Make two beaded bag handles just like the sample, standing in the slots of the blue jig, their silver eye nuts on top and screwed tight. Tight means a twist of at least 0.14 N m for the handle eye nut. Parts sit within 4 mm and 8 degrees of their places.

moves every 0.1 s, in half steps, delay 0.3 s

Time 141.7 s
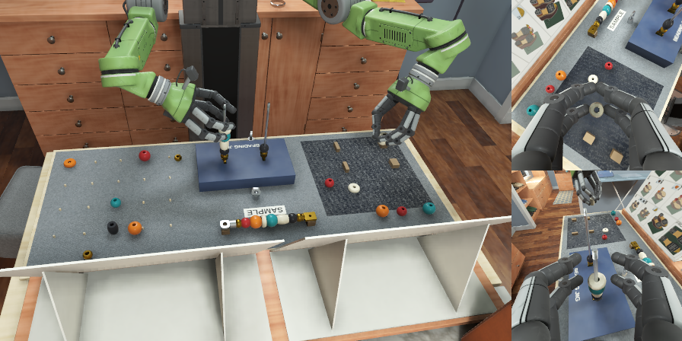C546 R490648432588547500500500400041t518471647i518529647m482529647r482471646e433613510 L578651435456582464439501579000t518505646i518492646m482483646r482517647e557608518

R429502470501506509500 L402440506501520502500e468480500
R434510441500510516500 L404440505501520502500
R441518419501516522500 L403444503501518502500t500497499
R444524408501520525500 L403448503501518502500
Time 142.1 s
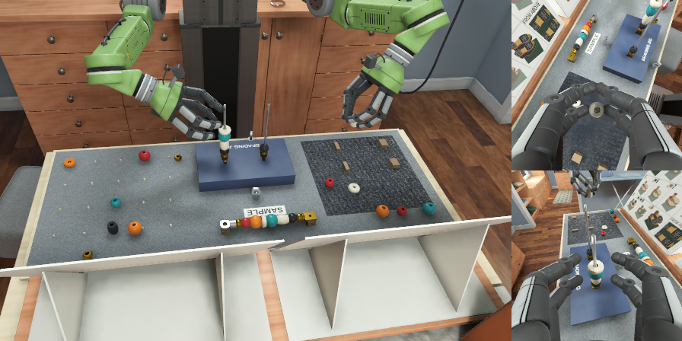C546 R479647430587549498498500400041t518471647i518529647m482529647r482471646e430612507 L557639436451582470449501586000t518505646i518493646m482483646r482517647e549604519

R444524408502520527500 L404456505501516502500
R443524410503520526500 L404468505501514502500
R445522409503520526500 L406484506501510502500
R445524409503520526500 L415498505
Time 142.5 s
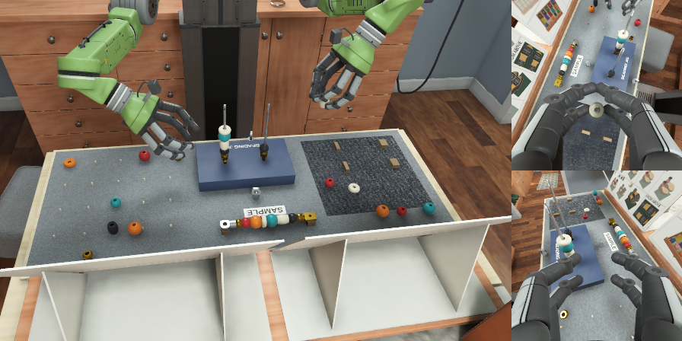C546 R466652413579561490488500401041t518471647i518529647m482529647r482471646e427609493 L537627436448582477460501592000t518505646i518493646m482483646r482517647e542599520

R446528411503520526500 L431508505
R452538417502518524500 L461508504
R459546429503516521500
R475556457502512515500 Lt500498499
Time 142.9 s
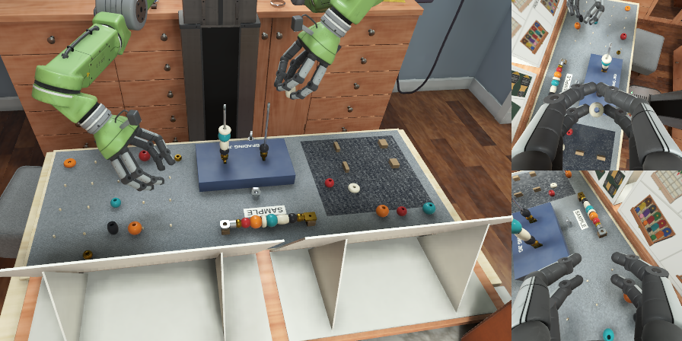C546 R453658393565574484475501403041t518471647i518529647m482529647r482471646e424604477 L518625437447582480465501594000t518505646i518493646m482483646r482517647e536601521

R491560484 Li500503498
R500540500
R502512503
Li500503499
